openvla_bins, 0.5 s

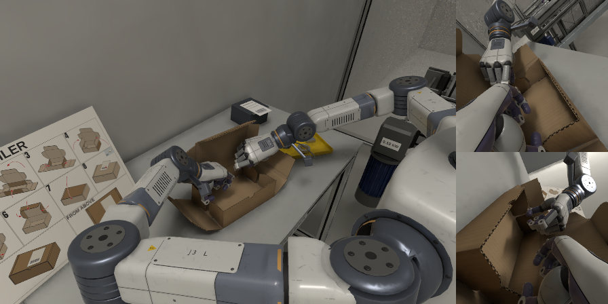R 44 49 1001, -53 48 70, -72 17 -67, 18, tips 18 24 107, 17 70 108, 6 44 75, -10 40 66, -22 39 59. L -27 124 914, 10 73 68, -74 51 -43, 19, tips 17 -22 107, 17 -70 107, 6 -44 75, -10 -40 66, -21 -39 59. Base. Camera 675, 7 -82 -57

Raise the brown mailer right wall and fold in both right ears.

173 95 106 71 145 103 46 125 129 128 128 128 128 128 128 128 128 128 128 128 128 128 128 128 128 128 128 128 41 128 126 127 128 128 128 128 128 128 128 128 128 128 128 128 128 128 128
